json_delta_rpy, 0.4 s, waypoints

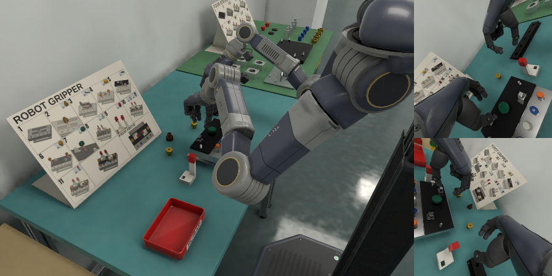R 539 -168 135, 0 0 -100, 76 65 0, 33, tips 15 23 125, 24 70 125, 6 70 126, -10 40 66, -21 39 59. L 502 19 129, 2 3 -100, -89 45 0, 35, tips 15 -22 124, 24 -71 125, 6 -72 125, -10 -40 66, -21 -39 59. Base. Camera 125 748 701, 35 -71 -62, -90 -44 1

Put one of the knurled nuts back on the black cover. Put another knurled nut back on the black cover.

{"right": {"position": {"x": 46.7, "y": 63.8, "z": -11.7}, "rotation": {"roll": 0.1, "pitch": 0.1, "yaw": 2.0}, "thumb": {"thumb_x": 0.2, "thumb_y": 0.1, "thumb_z": 0.0}, "index": {"index_x": 0.0, "index_y": -0.7, "index_z": 0.0}, "middle": {"middle_x": 0.0, "middle_y": 0.1, "middle_z": 0.0}, "ring": {"ring_x": -0.1, "ring_y": 0.2, "ring_z": -0.5}, "little": {"little_x": -0.4, "little_y": 0.0, "little_z": -0.7}}, "left": {"position": {"x": 74.3, "y": 56.3, "z": -5.7}, "rotation": {"roll": -1.5, "pitch": 0.9, "yaw": -13.2}, "thumb": {"thumb_x": -0.2, "thumb_y": -0.2, "thumb_z": 0.0}, "index": {"index_x": 0.0, "index_y": 0.7, "index_z": 0.0}, "middle": {"middle_x": 0.0, "middle_y": -0.1, "middle_z": 0.0}, "ring": {"ring_x": -0.1, "ring_y": -0.1, "ring_z": -0.3}, "little": {"little_x": 0.3, "little_y": 0.0, "little_z": 0.0}}, "base": {"forward": -0.1, "left": -0.1, "turn_left": 0.0}}
